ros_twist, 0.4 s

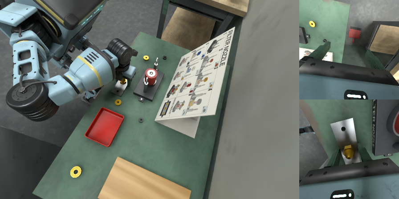R 446 -181 16, 0 0 -100, 100 5 0, 52. L 488 221 197, 0 0 -100, 0 100 0, 110. Base. Camera 674 -513 650, -10 43 -90, 90 43 10

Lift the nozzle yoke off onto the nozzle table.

right_twist: {linear: {x: 0.001, y: 0.000, z: -0.008}, angular: {x: 0.00, y: 0.00, z: 0.00}}
right_gripper: {position: 0.066}
left_twist: {linear: {x: 0.000, y: 0.000, z: 0.000}, angular: {x: 0.00, y: 0.00, z: 0.00}}
left_gripper: {position: 0.110}
cmd_vel: {linear: {x: 0.000, y: 0.000}, angular: {z: 0.000}}
